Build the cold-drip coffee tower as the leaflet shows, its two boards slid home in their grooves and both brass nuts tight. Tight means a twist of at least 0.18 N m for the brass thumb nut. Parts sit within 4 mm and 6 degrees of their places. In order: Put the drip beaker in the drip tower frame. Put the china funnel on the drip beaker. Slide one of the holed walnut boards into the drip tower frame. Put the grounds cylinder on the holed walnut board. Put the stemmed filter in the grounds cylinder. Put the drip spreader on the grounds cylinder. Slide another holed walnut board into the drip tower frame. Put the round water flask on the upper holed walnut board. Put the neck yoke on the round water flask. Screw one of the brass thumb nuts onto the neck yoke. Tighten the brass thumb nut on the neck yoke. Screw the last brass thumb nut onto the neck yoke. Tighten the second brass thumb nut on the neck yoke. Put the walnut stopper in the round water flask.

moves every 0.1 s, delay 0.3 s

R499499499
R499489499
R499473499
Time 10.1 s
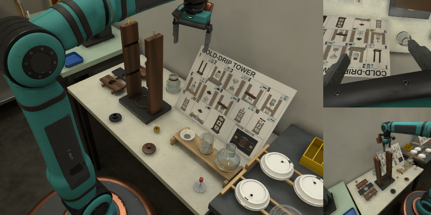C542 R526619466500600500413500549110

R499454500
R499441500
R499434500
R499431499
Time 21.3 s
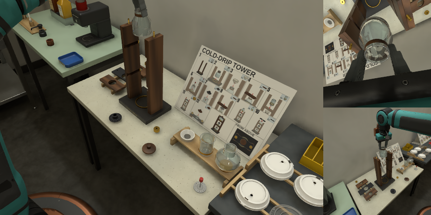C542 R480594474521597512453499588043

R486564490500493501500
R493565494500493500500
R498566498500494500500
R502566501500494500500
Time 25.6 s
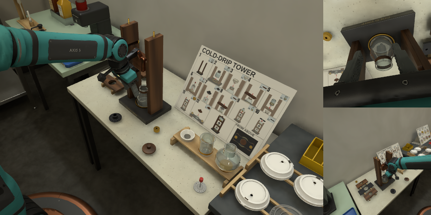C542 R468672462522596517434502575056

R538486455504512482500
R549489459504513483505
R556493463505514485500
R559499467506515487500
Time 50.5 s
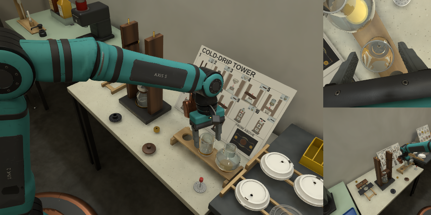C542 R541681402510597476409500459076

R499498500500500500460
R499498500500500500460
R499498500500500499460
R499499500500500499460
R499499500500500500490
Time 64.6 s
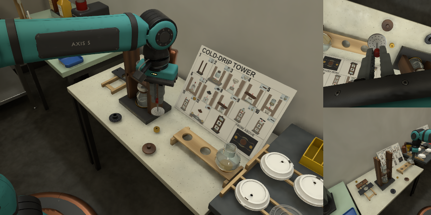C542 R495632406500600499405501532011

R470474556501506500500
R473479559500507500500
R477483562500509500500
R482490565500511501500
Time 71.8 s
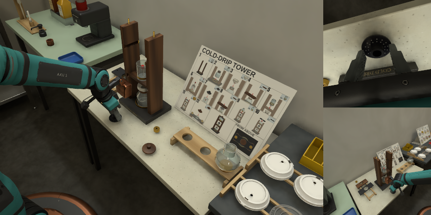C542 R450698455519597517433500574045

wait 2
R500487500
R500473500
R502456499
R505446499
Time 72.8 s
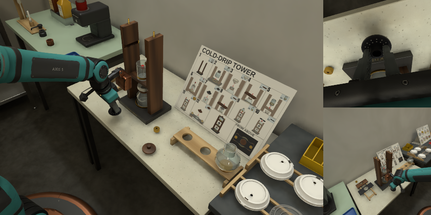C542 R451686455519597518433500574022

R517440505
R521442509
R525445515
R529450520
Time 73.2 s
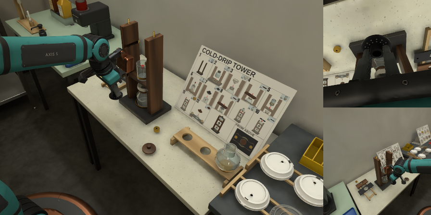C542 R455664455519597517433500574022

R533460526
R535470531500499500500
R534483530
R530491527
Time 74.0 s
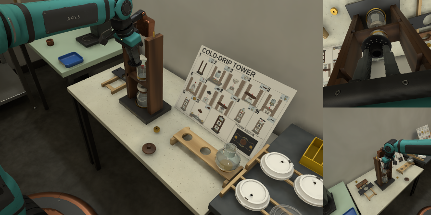C542 R475637471519597517432500574022

hold
hold
hold
R499505500
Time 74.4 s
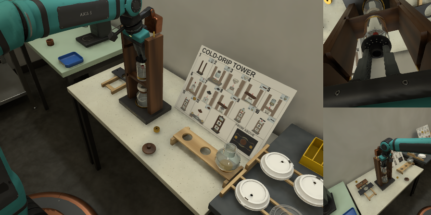C542 R482637477519597517432500573022

R498510500
R498513500
R499511500
R499507499
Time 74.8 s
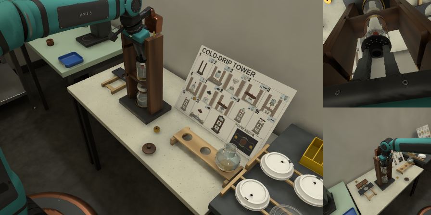C542 R481637477519597518432500574022

R499503499
hold
hold
hold
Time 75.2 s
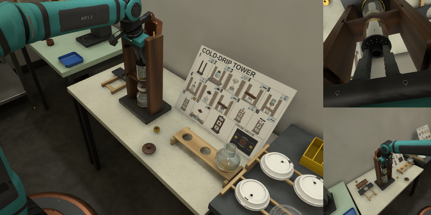C542 R481642477519597517432500574022

R500499500500500500513
hold
hold
hold
hold
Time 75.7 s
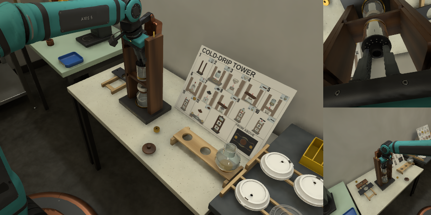C542 R481642477519597517432500574026

hold
R498487498
R496476497
R496466496
R497463497
R496459497500499499500
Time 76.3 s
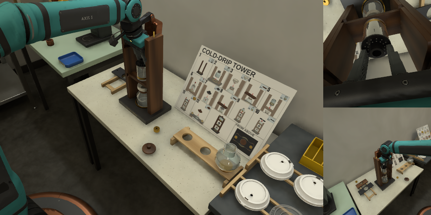C542 R481642477519597517432500574035

R493457495499497498500
R481458488498492496500
R470462482496486494497
R458473484495482493500
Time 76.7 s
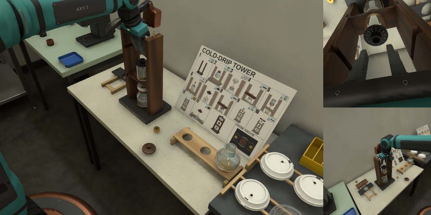C542 R480629476519597518432500573035

R453486492494480493500
R452503505494479494500
R454515516493479494495
R458526525493479494500
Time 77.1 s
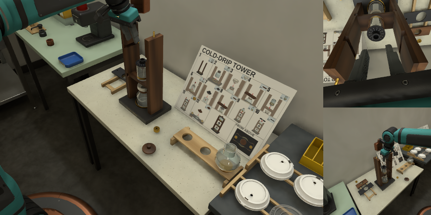C542 R471616471523596517423507563032

R463533532493479495497
R470540537493479495500
R477544540493479495500
R484546541494479494500
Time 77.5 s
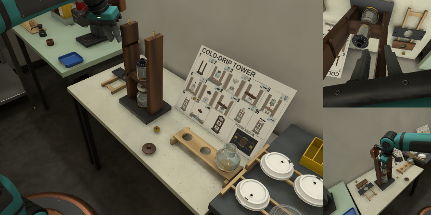C542 R455620475527595515410519540027

R490547542495479494500
R496547541496479493500
R501548541496479493500
R506547541496479492500
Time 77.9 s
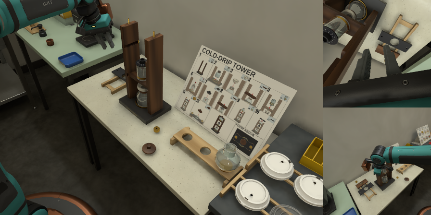C542 R446635489530594514405528514024

R510546540497479492500
R513545539498479491500
R516544538499479491500
R519543537500479491500
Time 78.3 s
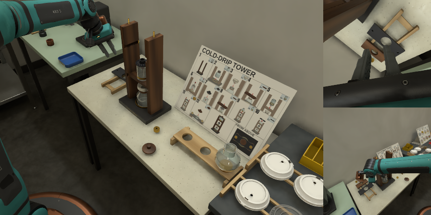C542 R445652504534592517408536487024

R522543536501479492500
R524541535502479492500
R524539534502479492500
R522533529502482492500
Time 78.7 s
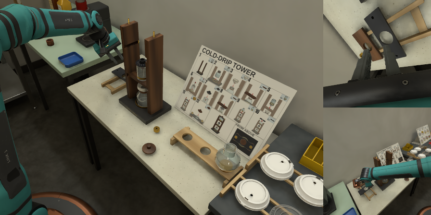C542 R451668518539589524418545464024

R518527523502485494500
R511515513501491496500
R506506505501496498500
hold
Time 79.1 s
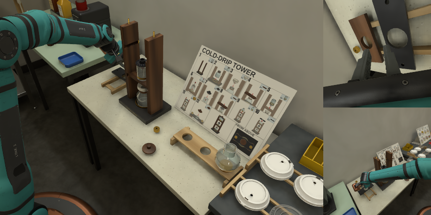C542 R458683530540585535435553446024

hold
hold
hold
hold
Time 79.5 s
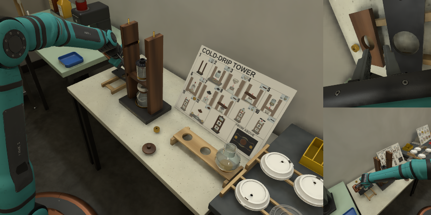C542 R461687534540583539441556441024

hold
R501498499
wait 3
R504507503
R507515506500499500500
R510522509
R510521509
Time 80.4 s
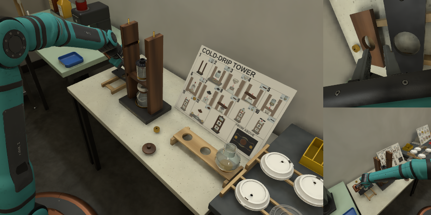C542 R462687534540583539441556442024

R509517508
R507512506
R504506503
hold
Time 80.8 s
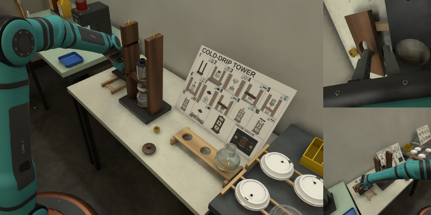C542 R465694537539583539441556441024

hold
R500499499
hold
R500499499500500500497
hold
R500499499500500500497
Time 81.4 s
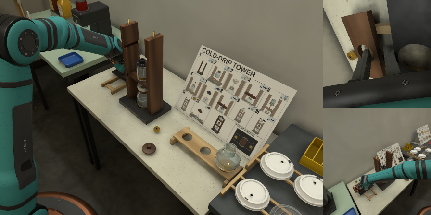C542 R466697539539583539442556441024

hold
R500499499500500500497
hold
R500498500500500500497
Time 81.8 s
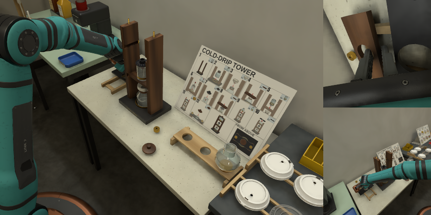C542 R466697539539583539442556441018

hold
R500498499500500500497
hold
hold
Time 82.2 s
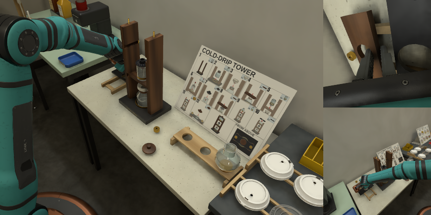C542 R466697539539583539442556441015

R500499499501500500497
R500497499
R499487498
R496474496500500500500
R488464488
R479459479
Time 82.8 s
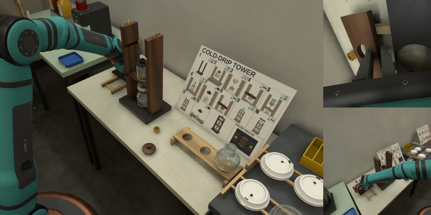C542 R466697539539583540442556441015

R471456471500501500500
R467453467
R466452464
R466453462500501500500
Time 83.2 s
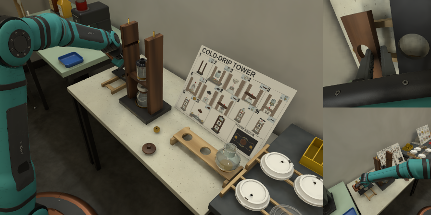C542 R463687535539583539442556441015

R467454460
R468456457500502500500
R470457454
R472459450500502501500
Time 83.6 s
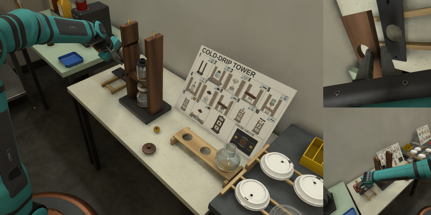C542 R451671523540583539441556442015

R476461447500502501500
R480463445499503501500
R487466442499503500500
R496468439499503500500
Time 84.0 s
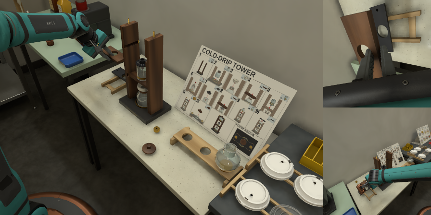C542 R440656507541583539440556443015

R508471438500503500500
R519473440500503500500
R531476445500503500500
R540478450500503500500
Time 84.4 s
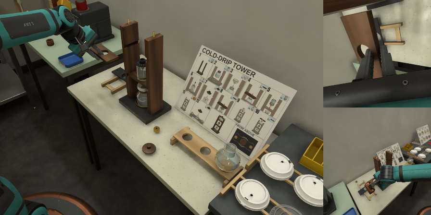C542 R435644487542583537438556445014

R548481457
R550483466499502500500
R546488482
R537492496
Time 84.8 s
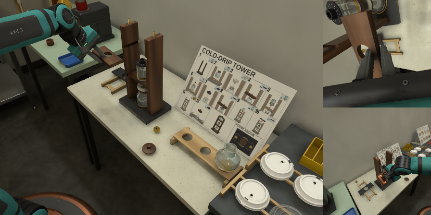C542 R445635468543583536436556447014

R523496503500501499500
hold
hold
hold
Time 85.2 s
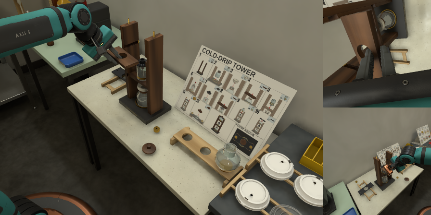C542 R461631460542583535435555448014

hold
hold
hold
hold
R499499500
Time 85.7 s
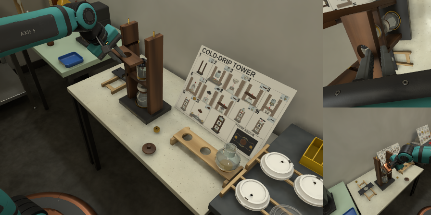C542 R463631461543583535435556448014

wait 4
R501500500
R502501502499499500500
R503501503
R504500503
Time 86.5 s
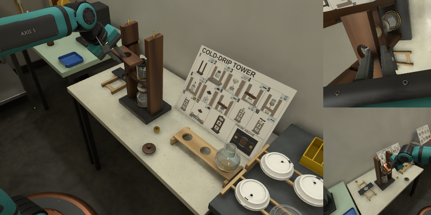C542 R463631461543583535435556448014

R503499503
R503498504
R503498505
R504498504
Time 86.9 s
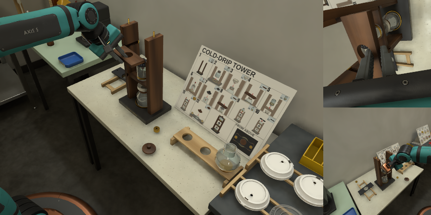C542 R464631462543583534436555447014

R505499503500499500500
R505499503500498500500
R505499502500497500500
R505499502500496500500
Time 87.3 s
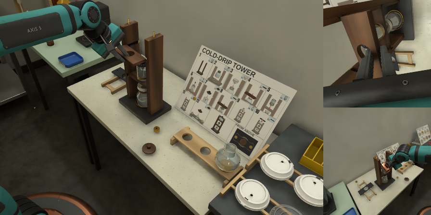C542 R466631464543583534436555447014

R505499502500496500500
R505499503500496500500
R505499503
R505498503
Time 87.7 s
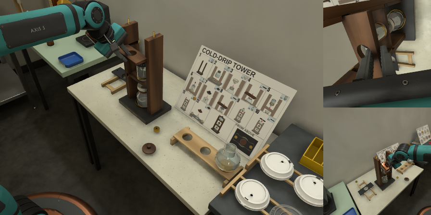C542 R468631465542584536438555444014

R505498503
R504498503
R504499503
R504499503
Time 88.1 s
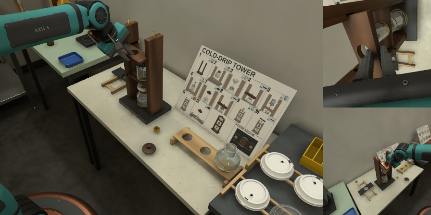C542 R470631466540584537439555443014

R504499503
R504499504
R504499504
R504499504
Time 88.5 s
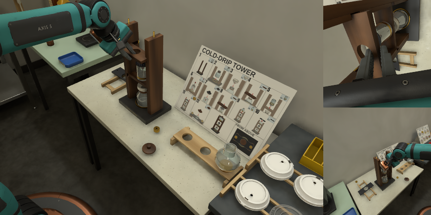C542 R471631468540584537439555443014

hold
hold
hold
R500499499500500500505
